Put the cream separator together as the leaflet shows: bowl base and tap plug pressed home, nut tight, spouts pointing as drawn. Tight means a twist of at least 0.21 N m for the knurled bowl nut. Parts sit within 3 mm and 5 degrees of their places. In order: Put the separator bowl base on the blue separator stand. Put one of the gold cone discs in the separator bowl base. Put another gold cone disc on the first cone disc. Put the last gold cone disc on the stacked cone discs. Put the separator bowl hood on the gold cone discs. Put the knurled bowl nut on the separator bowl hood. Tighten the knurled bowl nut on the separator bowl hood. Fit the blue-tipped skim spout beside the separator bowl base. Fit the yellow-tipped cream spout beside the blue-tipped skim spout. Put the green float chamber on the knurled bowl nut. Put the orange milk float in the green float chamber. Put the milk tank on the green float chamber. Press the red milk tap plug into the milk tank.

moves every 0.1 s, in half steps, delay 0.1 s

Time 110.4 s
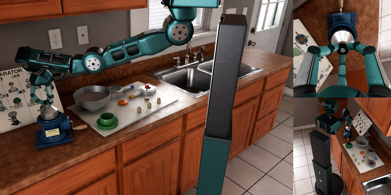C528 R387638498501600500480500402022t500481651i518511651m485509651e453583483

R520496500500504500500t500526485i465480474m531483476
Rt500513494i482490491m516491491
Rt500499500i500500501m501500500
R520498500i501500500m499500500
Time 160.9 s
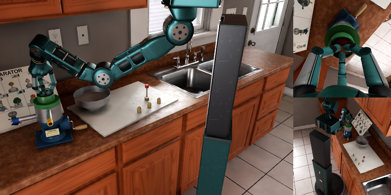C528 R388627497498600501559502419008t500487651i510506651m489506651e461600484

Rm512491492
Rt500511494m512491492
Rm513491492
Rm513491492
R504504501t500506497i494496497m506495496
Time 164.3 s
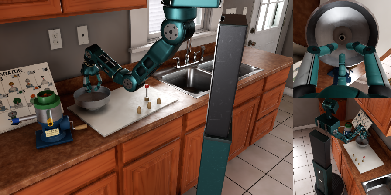C528 R423655566500600500558500419026t500479652i518511652m481511652e488621517

R504522500t500497500i503502500m497502500
R502544500t500492500i507504500m493504500
R504564498
R502568498
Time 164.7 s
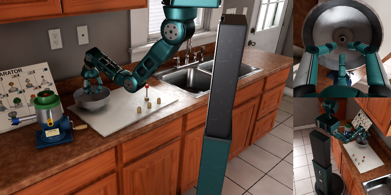C528 R423662566500600500558500419038t500472652i523513652m476514652e489622516

R504570498
R504564498
R506550497
R504534500
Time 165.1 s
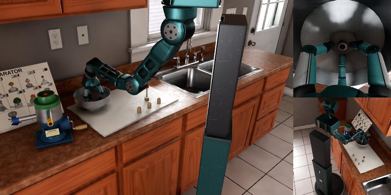C528 R423676566500600500558500419042t500471652i525515652m474515652e491624515

R504516500
hold
hold
hold
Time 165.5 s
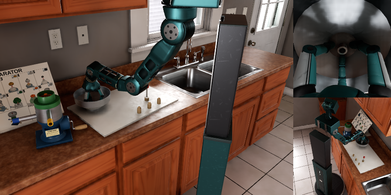C528 R423677566500600500558500419042t500471652i525515652m474515652e492624515

hold
R504500500t500502500i498499500m502499500
R504502500t500508500i493496500m507496500
Rt500512500i490494500m510494500
Rt500503500i498499500m502499500
Rt500509497i488493495m512493495
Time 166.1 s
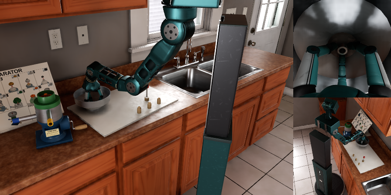C528 R423677566500600500558500419025t500480652i519511653m482511652e492624515

Rt500518490i476486485m523487485
Rt500525486i469482478m531482479
Rt500520489i475485483m523486485
Rt500521489i473484482m524486484
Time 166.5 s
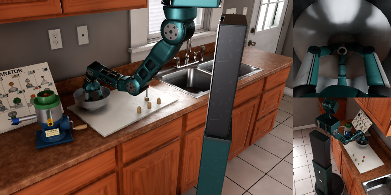C528 R423678566500600500558500419019t500482651i516509651m486508650e492624515

hold
R502496500
hold
hold
hold
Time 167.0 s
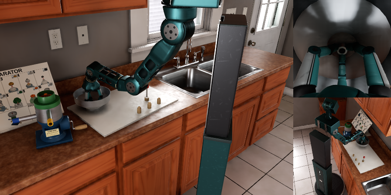C528 R423678566500600500558500419019t500482651i516509651m486508650e491624515

R504484498
R503470496
R496444484
R488420469t500523488i472483480m525485483
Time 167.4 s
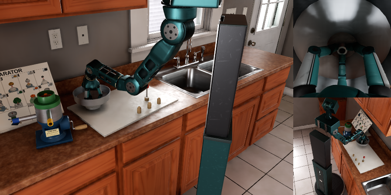C528 R422670564500600500558500419019t500482651i516509651m486508650e491624514

R474404451t500526485i469481476m528484479
R468400435t500528482i466479471m531482475
R463398428500502500500t500530481i464478470m533481474
R463398426i464478470
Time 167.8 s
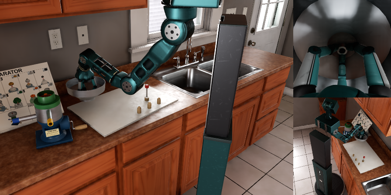C528 R416652553499600500558501418018t500482651i516509651m486508650e484620511

R463398426500502498500i464478469m532481474
R465398428500502498500
R463398428
R462400424500502500500i464478470
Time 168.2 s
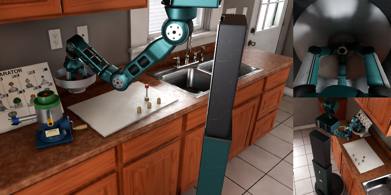C528 R408632539500600500557500418018t500482651i516509651m486508650e473612507

R460408418i465478470
R457420411500502500500i465478469
R454442401498502500500i465478469
R451464393498504500500i465478469
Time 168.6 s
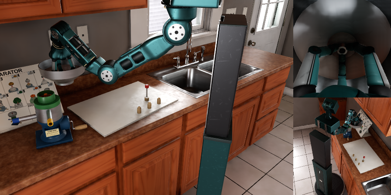C528 R398616521500600500555500417018t500482651i516509651m486508650e462600498

R450484391i465478469
R453496397500502500500i465478469
R468508421i465478469
R484514450i465478469
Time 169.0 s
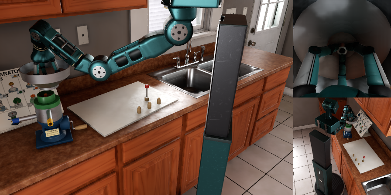C528 R388615500501600500554500416018t500482651i516509651m486508650e456592486

R497512478i465478469
Ri465477469
Ri465477469
Ri465477469
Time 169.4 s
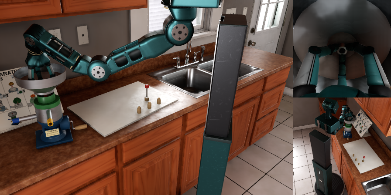C528 R387617497500600500554500416018t500482651i516509651m486508650e456592484

Ri465477469
Ri465477469
Ri465477469
Ri465477469
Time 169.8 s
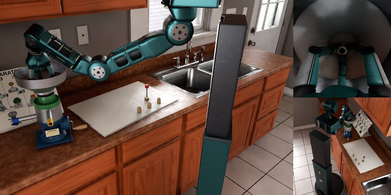C528 R387617497500600500554500416018t500482651i516509651m486508650e456592484

Ri465477469
Ri465477469
Ri465477469m532482475
Ri465477469
R508502499502500500500i465477469
R510508499504500500500i465477469
R510514499506500499500i465477469
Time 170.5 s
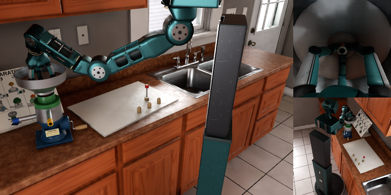C528 R387618497501600501554500416018t500482651i516509651m486508650e457593484

R508520499i465477469
R506520499t501530481i465476469
R506518501t501530481i465476469
R506510501t501530481i465476469
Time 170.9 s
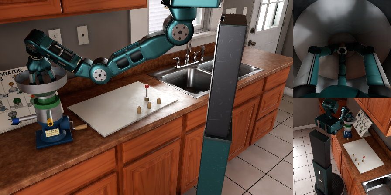C528 R387622497501600503554502416018t500482651i516509651m486508650e458595483

R506504501t501530481i465476469
Rt501530481i465476469
Rt501530481i465476469
Rt501530481i465476469
R506502501t500516492i480486488m518490490
Rt500499500i499500500m501500500
Ri501500500m499500500
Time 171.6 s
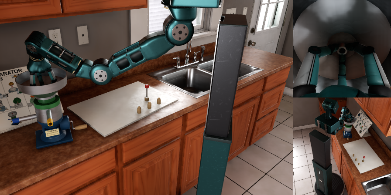C528 R387623497501600503554502416019t500481651i516509652m486508651e458595483

Rt500499500i501501500m499501500
R504504501t500499499i501501499m499501499
Rt500498500i502501500m498501500
Rt500492500i506504500m493504500
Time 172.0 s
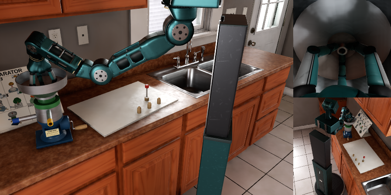C528 R387623497501600503554502416024t500479651i519511651m483510650e458596483

Rt500492501i508505501m491505502
Ri506503501m493504502
Rt500498501i502501501
R506476501
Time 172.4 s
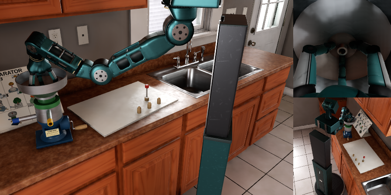C528 R387623497501600503554502416041t500471652i525515652m476514652e458596483

R506442503
R513408521500496500500
R524394547500490500500
R540406578500484500500
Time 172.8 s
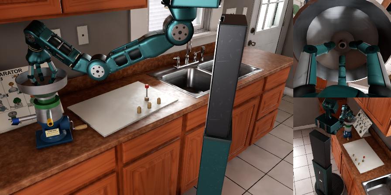C528 R389607501501600503557502418040t500472653i525514653m475514652e455589486

R553434602498482500500
R565466617500484502500
R571488620501488506500
R579510615503492506500
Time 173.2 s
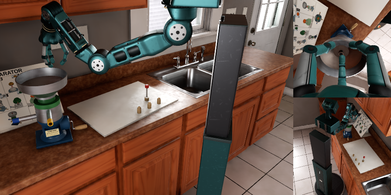C528 R402598526497600503566504425040t500472653i525514653m475514652e457592500

R582526609
R585540602
R587548598500504498500
R590554596498510496500
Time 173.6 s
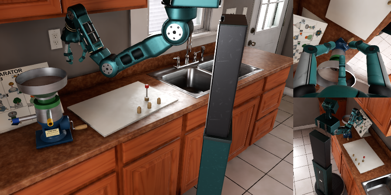C528 R416605545497600503566505425040t500472653i525514653m475514652e468602515

R594554591497514494500
R599556585498520496500
R602556578498526496500
R606556574498530498500
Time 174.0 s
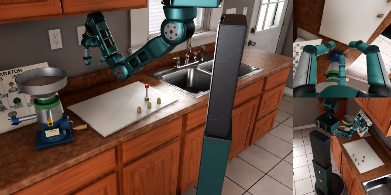C528 R436616563500600501555501417040t500472653i525514653m475514652e481612524

R607556569500530498500
R613558563500530498500
R614558559500530500500
R617558552500532500500
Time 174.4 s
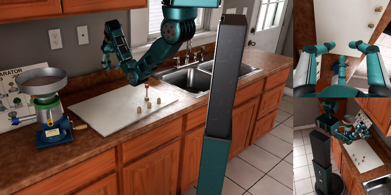C528 R458628576500600500536500407040t500472653i525514653m475514652e496620527

R618558546500532500500
R620560542500534500500
R621562537500538500500
R619562534500540500500
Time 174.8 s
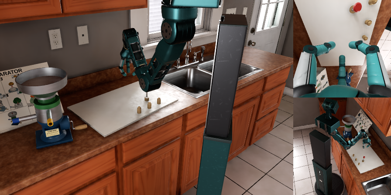C528 R481640585500600500513500401040t500472653i525514653m475514652e511628526

R615560530502538498500
R591552523502530498500
R560542515500520500500
R529528507500512500500
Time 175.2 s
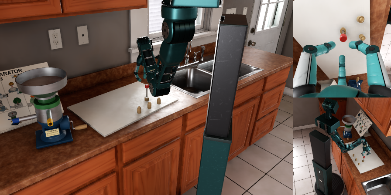C528 R500650590500600500491500400040t500472653i525514653m475514652e520631522

R512514503
hold
R502500500
hold
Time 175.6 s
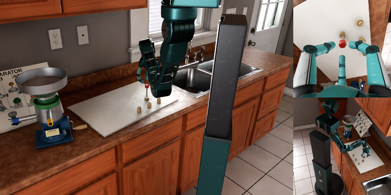C528 R501652591500600500488500401040t500472653i525514653m475514652e521632521

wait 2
R502502500
hold
R502502500
R502502500
hold
R504508500
R504524498
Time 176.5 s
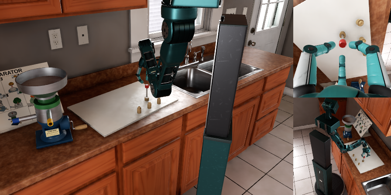C528 R501652591500600500489500401040t500472653i525514653m475514652e521632521

R506540497
R504540498
R504528500
R502514500
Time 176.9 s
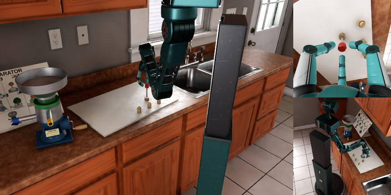C528 R501659590500600500489500401040t500472653i525514653m475514652e522633518

hold
hold
R504502500
Rt500504500i496498500m503498500
Rt500510500i491495500m508495500
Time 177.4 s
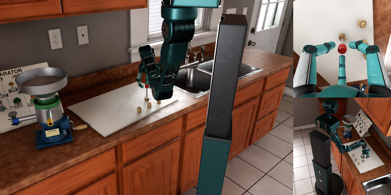C528 R501660590500600500489500401039t500472653i524514653m476514653e522634518

Rt500505499i493496498m506496498
Rt500501500i499499500m501500500
Rt500503500i497498500m503499500
hold
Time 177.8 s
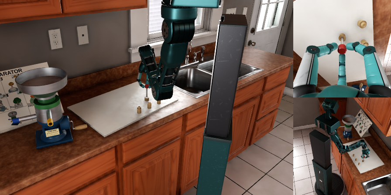C528 R501660590500600500489500401028t500478652i519511652m480511652e522634518

Rt500505500i496498500
Rt500505498i493496497m506496497
Rt500514493i482490489m517490490
R502500500t500514493i482489489m518490490
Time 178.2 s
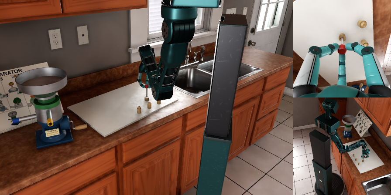C528 R501660590500600500489500401019t500482652i515509652m484509651e522634518

R502488500t500514493
R502468500t500514493i482489489m517490490
R500436500500498500500
R485416494500492500500
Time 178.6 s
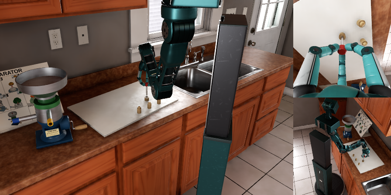C528 R501653590500600500489500401017t500483651i515508651m485509651e521632520

R451414482500480500500t500516492i480488487m519489488
R418422470498470500500t500518490i477487485m522487486
R400430460500466502500t500520489i475485483m524486484
R396436454502464502500m525486484
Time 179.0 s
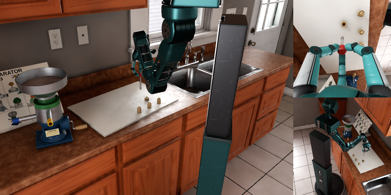C528 R486637585500600501507501400017t500483651i514508651m485509651e512627527

R399438450507464505500t500520489i474485482
R403436449513466508500
R405436447516468514500
R406436443518468516500i475485483m524486484
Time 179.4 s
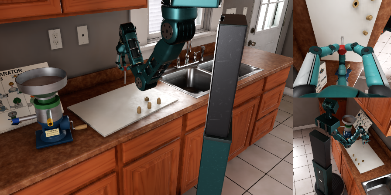C528 R462622574492599510533512406017t500483651i514508651m485509651e500623526

R408436441516470516500t500519490i476486484m523487485
R410434441514472514500t500520489i475485483m524486484
R410434439512474515500i476486484
R411434434510474515500t500514494i482489490m517490491
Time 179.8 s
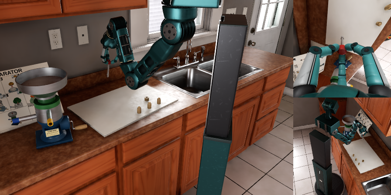C528 R445610563482597517547524415017t500483651i514508651m485509651e488619522

R415434432508476513500i482489490
R419434429506476513500i482489490
R421434429503478512500t500513493i483490490m516491491
R422434425503480510500t500511494i485491491m514492492
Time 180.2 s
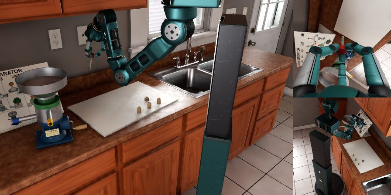C528 R427596548470594518558532426017t500483652i514508652m485509651e475611516

R424434423501480508500t500510495i487492493m512493494
R426434420499480506500i487492493
R427434418497482504500
R429440414496484500500
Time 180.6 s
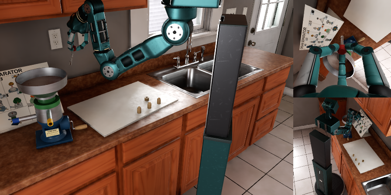C528 R409581530465593512567534435018t500483652i515508652m485509652e463598507

R428458408495484495500
R430482404494484487500
R436516409491486475500
R445544416490488465500t500512494i485491491m515491492
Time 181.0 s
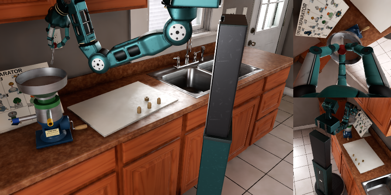C528 R396578513474596505576524440018t500483652i515508652m485509652e454587495

R452566423491490459500t500514493i483489489m516490490
R460570434493492463500i482489489m518489490
R474562455497494476500t500515493i482489489
R491544473499498490500t500515492i481488488m518489489
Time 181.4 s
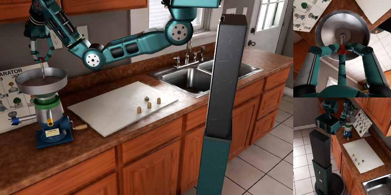C528 R387592498500600500583500445017t500483652i514508652m485509652e452581488

R501524490500500498500t500514493i482489489m517490490
Rt500510495i488492493m511493493
Ri488492493
Ri488492493
